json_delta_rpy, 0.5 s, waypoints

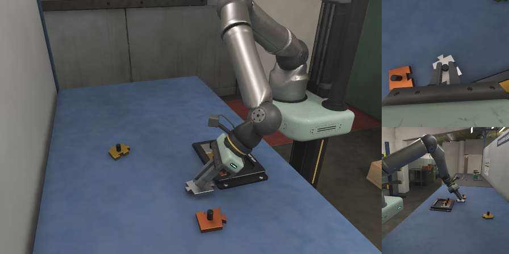R 532 372 34, 63 -17 -76, -26 -97 0, 13. Base. Camera 748 951 517, -28 -84 -47, -95 31 0

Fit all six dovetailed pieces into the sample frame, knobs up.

{"arm": {"position": {"x": -10.0, "y": -6.7, "z": 49.5}, "rotation": {"roll": -0.1, "pitch": -0.3, "yaw": 6.1}, "grip": 0.00}, "base": {"forward": 0.0, "left": -0.2, "turn_left": 0.0}}
